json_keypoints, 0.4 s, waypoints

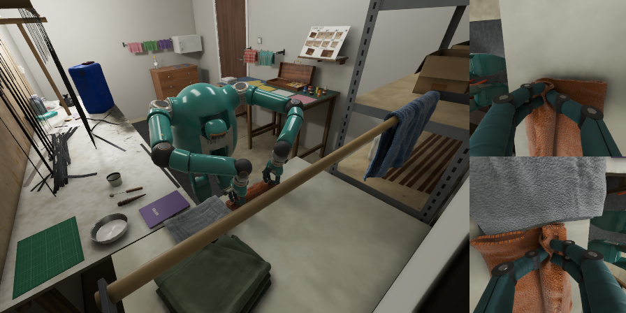R 433 -89 852, -27 -2 -96, -96 -4 27, 0, tips 0 -8 143, 12 10 145, -12 9 145. L 421 127 853, -28 0 -96, 96 4 -28, 1, tips 0 7 143, 12 -11 146, -12 -12 146. Base. Camera 1040 -444 1554, -72 43 -54, 54 84 -5
{"right": {"points": [465.8, -86.8, 967.8, 442.9, -88.7, 849.6, 423.5, -89.5, 855.1], "thumb": [0.0, -7.7, 143.0], "index": [11.5, 10.3, 145.3], "middle": [-11.5, 9.1, 144.9]}, "left": {"points": [454.5, 126.9, 968.0, 431.0, 127.0, 849.8, 410.7, 126.0, 855.8], "thumb": [0.0, 6.7, 142.8], "index": [11.5, -10.9, 146.2], "middle": [-11.5, -12.2, 146.5]}, "base": [0.0, 0.0, 0.000]}

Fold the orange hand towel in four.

{"right": {"points": [444.2, -87.4, 965.7, 419.2, -89.5, 847.9, 400.1, -90.3, 853.7], "thumb": [0.0, 10.5, 132.9], "index": [11.5, -5.4, 138.1], "middle": [-11.5, -4.8, 138.1]}, "left": {"points": [432.2, 125.6, 966.0, 406.5, 125.6, 848.3, 387.4, 124.7, 854.2], "thumb": [0.0, -10.6, 133.4], "index": [11.5, 6.6, 138.0], "middle": [-11.5, 6.1, 138.5]}}
